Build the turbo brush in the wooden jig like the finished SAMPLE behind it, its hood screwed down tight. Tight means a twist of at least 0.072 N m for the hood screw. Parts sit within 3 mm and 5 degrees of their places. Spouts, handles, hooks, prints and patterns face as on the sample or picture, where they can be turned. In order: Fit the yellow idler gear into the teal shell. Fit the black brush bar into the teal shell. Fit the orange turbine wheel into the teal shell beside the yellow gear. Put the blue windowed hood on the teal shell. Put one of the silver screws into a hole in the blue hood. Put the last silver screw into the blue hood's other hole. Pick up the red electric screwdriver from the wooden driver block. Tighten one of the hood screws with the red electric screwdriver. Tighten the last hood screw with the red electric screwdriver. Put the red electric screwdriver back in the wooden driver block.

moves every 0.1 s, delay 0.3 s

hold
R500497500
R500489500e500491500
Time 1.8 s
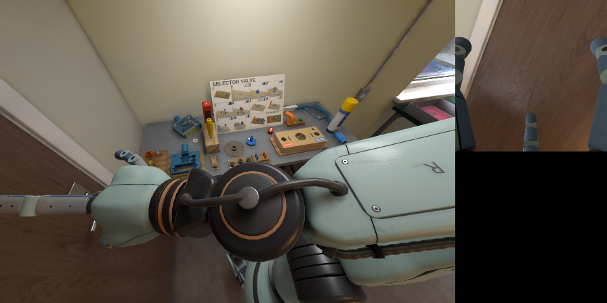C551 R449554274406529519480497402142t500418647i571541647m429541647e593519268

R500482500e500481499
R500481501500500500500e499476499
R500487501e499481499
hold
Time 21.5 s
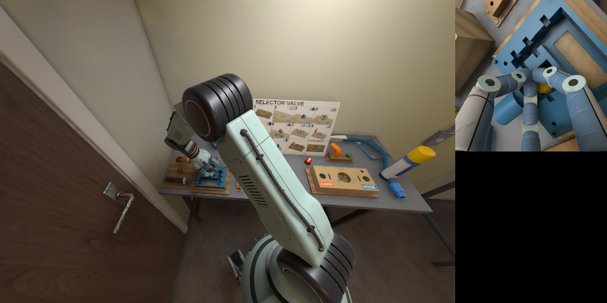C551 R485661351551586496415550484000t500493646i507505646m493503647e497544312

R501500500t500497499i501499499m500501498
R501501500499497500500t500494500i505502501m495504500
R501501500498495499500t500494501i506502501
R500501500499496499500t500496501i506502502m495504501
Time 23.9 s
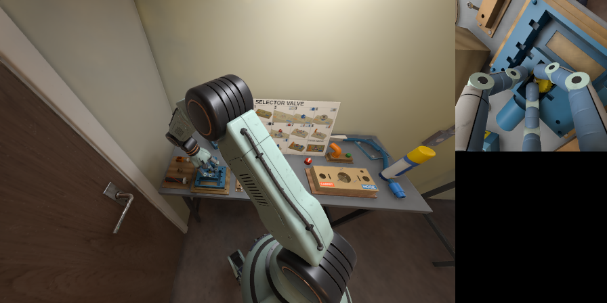C551 R484660350548587487412548497014t500486647i513505647m486510648e497545314

R501501499m500501500
R501502500i500501500m500501500
R502502501m501500500
R502502502m501499500
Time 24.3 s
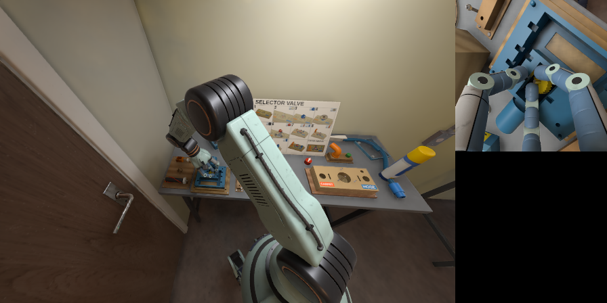C551 R484661349549586487413549497014t500486647i512506647m485510648e497545314

Rm500499500
Ri501502500
Rm499499500
hold
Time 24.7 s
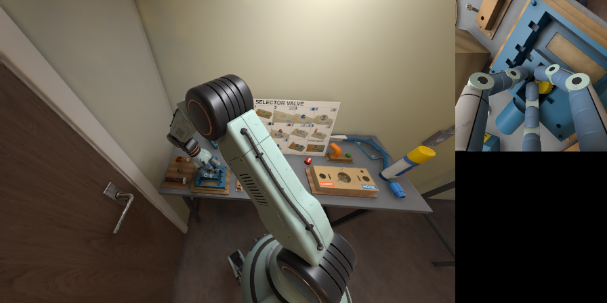C551 R485661349549586487413549497012t500486647i511506646m488509647e498545314

Rm499498500
hold
Ri502502501
R500501500498500500500
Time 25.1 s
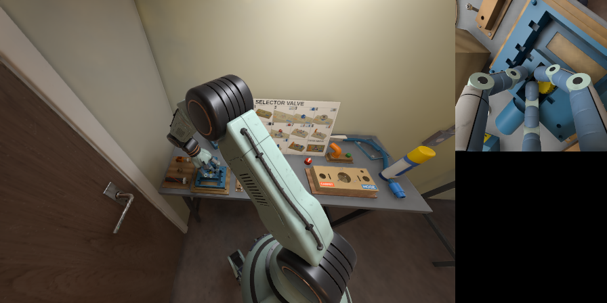C551 R485661349549586487413549497011t500486647i511506646m488508647e498545314

R499502500496500500500m498499500
hold
Ri502502502
R499501499t500502500i501501502m500500501
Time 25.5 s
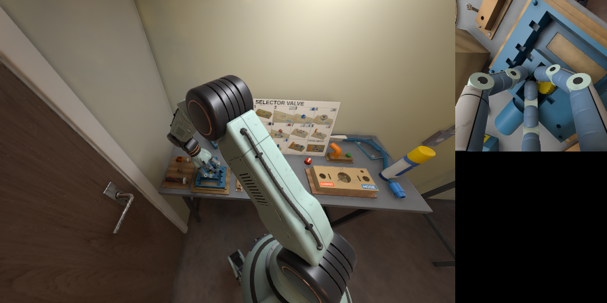C551 R485661349549586485413549496011t500486647i511507646m489506647e498545315

Rt500504500i497499501m502499501
Rt500503499i497498499m503499499
R500501500t500507497i492495496m509496496
Rt500509496i490494494m511495494
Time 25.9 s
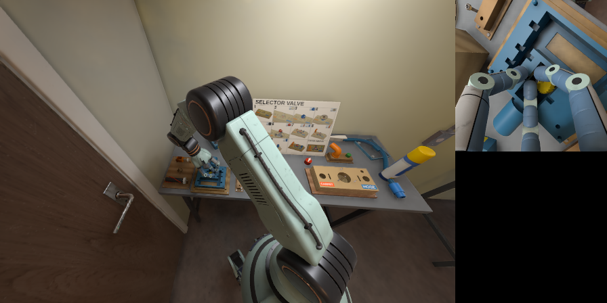C551 R485661349549586484413549495009t500487647i511506647m489505646e497546315

Rm509495495
hold
Rt500504498i496497498m503499499
hold
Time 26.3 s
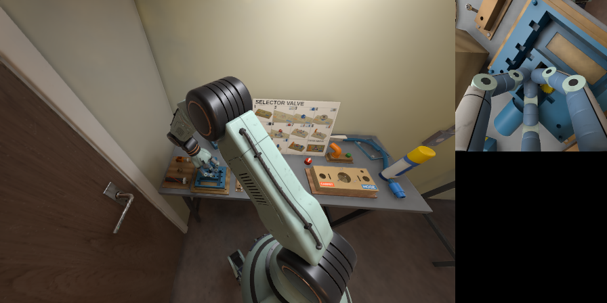C551 R485661349549586484413549495000t500490646i507505645m494503644e497546315

Rm503499498
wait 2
R500499500499501502500
R500495500499503504500
R499491498499506505500t500502499i498499498m502500499
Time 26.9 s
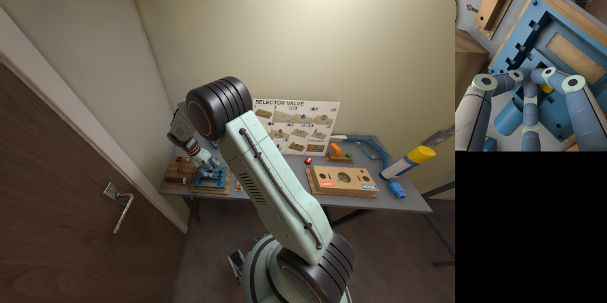C551 R485661349549586484413549495000t500490646i506504645m494503645e497546315

R498490496498508507500t500498500i502501500m498502501
R499492494497510508500t500494501i506503501m494504502
R499494492496511509500t500493501i507504502m493505502
R499497493496509507500t500495501
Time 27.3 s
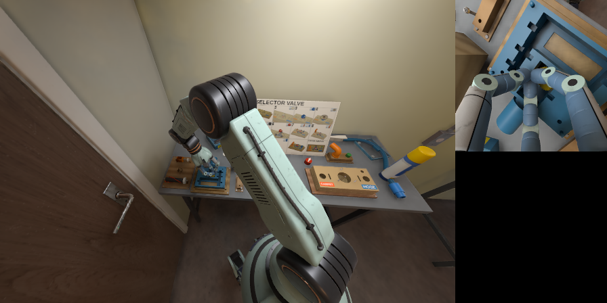C551 R484659349544588481410545499000t500491645i507504645m494503644e500544315

R498498495497506505500
R499499497
R500499499500501501500
hold
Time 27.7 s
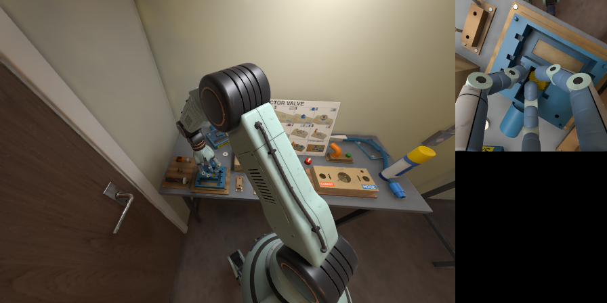C551 R483657346530591471406534510014t500485646i513507646m487507646e505540315

hold
hold
hold
hold
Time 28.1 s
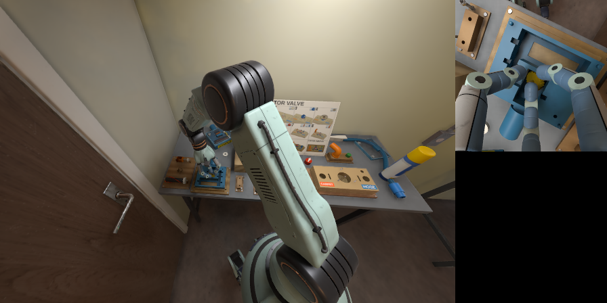C551 R483656345527591469406532512016t500484647i514508647m486508647e506539315

R501501499
R502503497
R503503497
R502503497
R501504498
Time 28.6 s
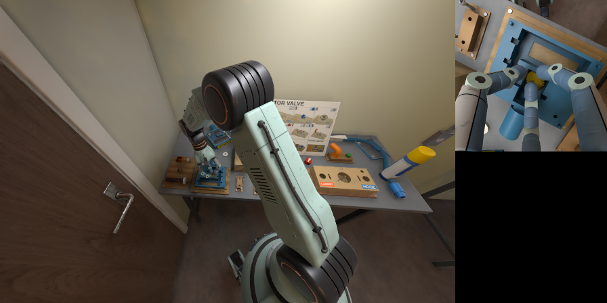C551 R483656344527591469406532512016t500484647i514508647m486508647e506539315

R500504499
R500503501
R500501503
R500500504
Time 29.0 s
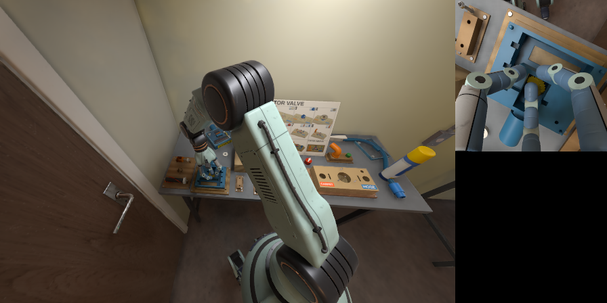C551 R484658343527591469406532512016t500484647i514508647m486508647e506539315

R500501505
R499501506
R499501506
R499502506504498498500m498501501
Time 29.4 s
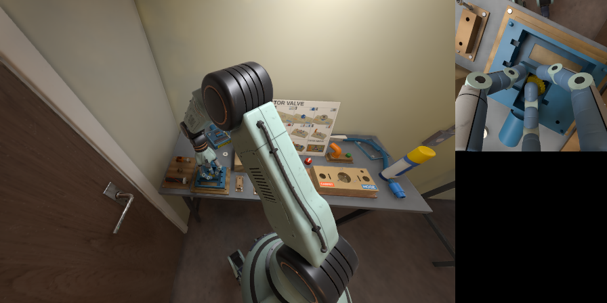C551 R484659344527591469406532512016t500484647i514508647m487508646e506540315

R499503505508496495500
R498502504509495494500
R498502504509495495500
R499502503507496496500m498502501
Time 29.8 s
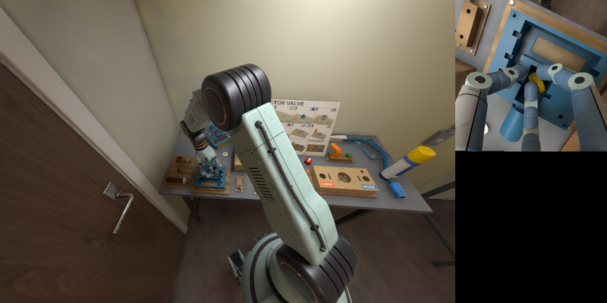C551 R483659347528592472406532512015t500484647i514508647m487507646e505541316

R499502502505497497500
R499502501
R500501501501500499500
Rm497503502
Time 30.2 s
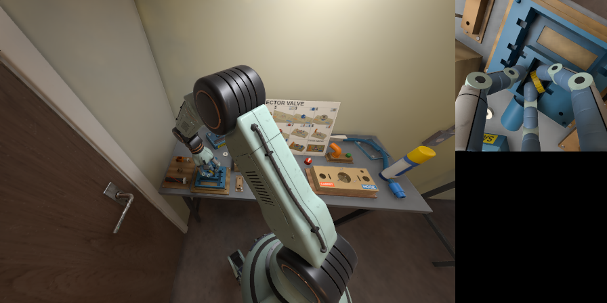C551 R483660349537592485408538510015t500484647i514508647m487507646e502540313

Rm497504502
hold
hold
hold
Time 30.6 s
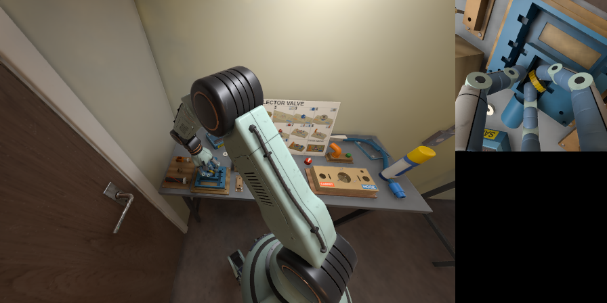C551 R483660350539592488409540510015t500484647i514508647m487507646e501541313

R499502500503503499500t500503500i498498500
R499502500505507498500t500505500i495497500m499502501
R498502500505507498500t500505500m500501501
R498501501504506498500t500505500i495497500
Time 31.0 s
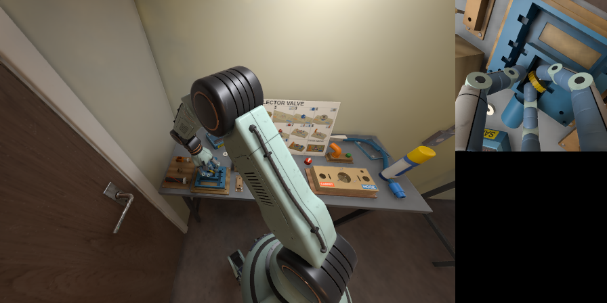C551 R483660350539592488409540510016t500484647i514508647m486507646e501541313

R499501500t500505500i495497500
Rt500505500i495497500
Rm502501500
Rt500503498i495497497m506498498
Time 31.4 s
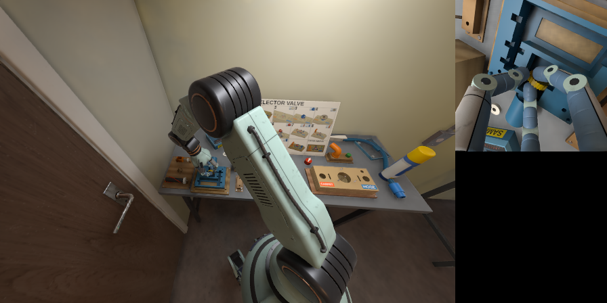C551 R482660350540591491412541522009t500489647i509505647m486507647e500541312

Rt500506496i491495493m510496495
Rm510496495
Rt500505497i492496495m508497496
R501497500
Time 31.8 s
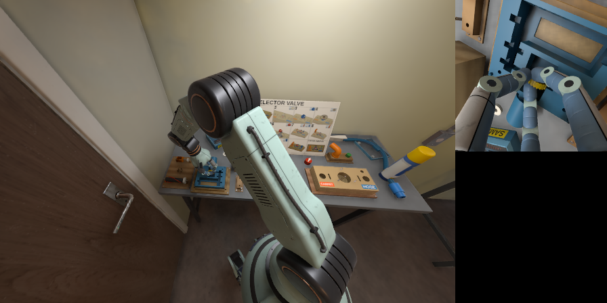C551 R482660350540591491412541523005t500493647i507504648m486507647e500541312

R501495500
R501493500t500503498
R500492500
R500491500
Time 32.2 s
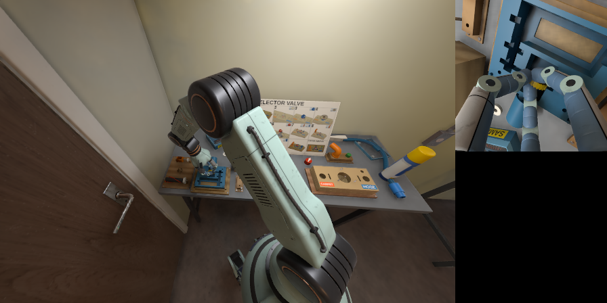C551 R483660350540591491412541522002t500494646i507503647m487506646e500541312

R500489500
R500489500
R500490500
hold
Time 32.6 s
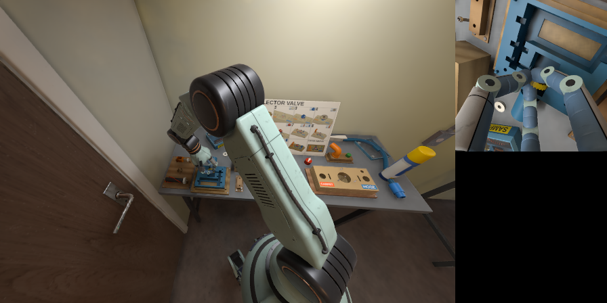C551 R483657350540591491412541523002t500494645i507503647m487506646e501539311

hold
R500500500
hold
R500500500501501500500i492497496
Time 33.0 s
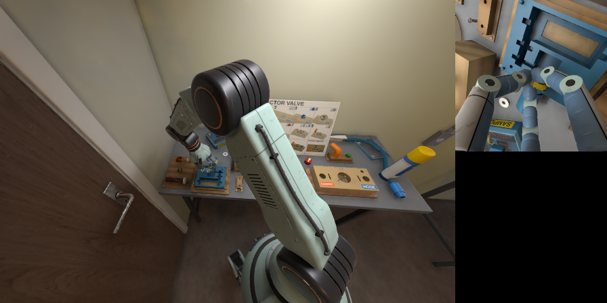C551 R483653350540591491412541522002t500494645i507503647m487506646e503537310

R501500500501503501500
R502500499501506502500
R503500498502511502500
R503500497503515503500
R504500497503518504500t500504498
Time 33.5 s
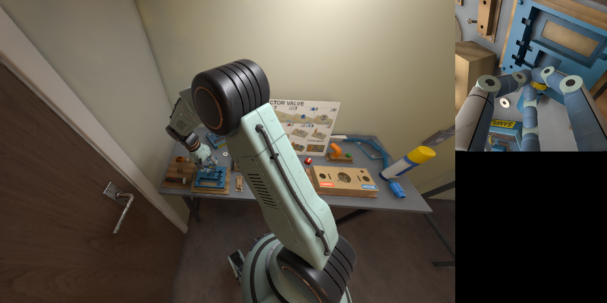C551 R483653350540591491412541525002t500494645i507503647m487506646e503537310

R505500497503519504500
R505500497503518503500
R504500497502518503500
R504500497501519503500i492498496
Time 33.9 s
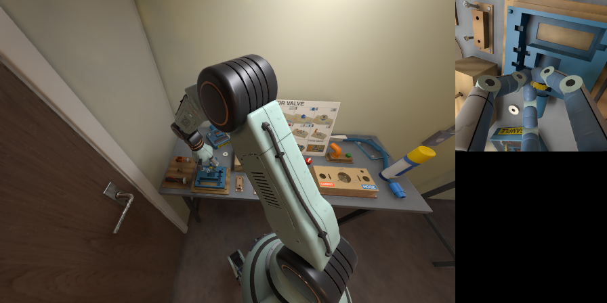C551 R484653349533593487418536544002t500494645i507503647m487506646e506535310

R505500497501519503500
R505500497501518502500
R504500497500518502500
R504500497500519502500
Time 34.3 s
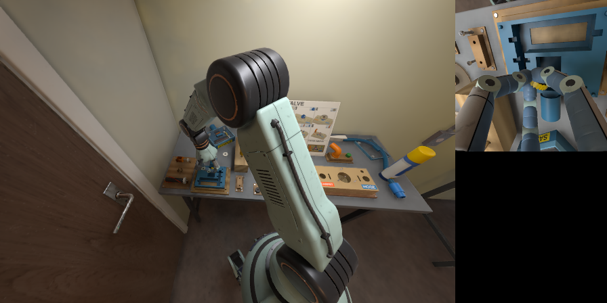C551 R486653347525595482432530567002t500494645i507503647m487506646e510533310

R505500497500519502500
R505500497499519501500
R504500496498519501500
R504500496498518501500
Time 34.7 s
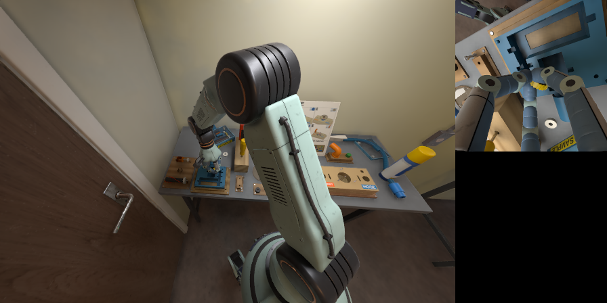C551 R487653346516596477453528584002t500494645i507504647m487506646e513531310

R505500497498519501500m508498496
R505500497498519501500
R504501497497518500500
R504501497497517500500
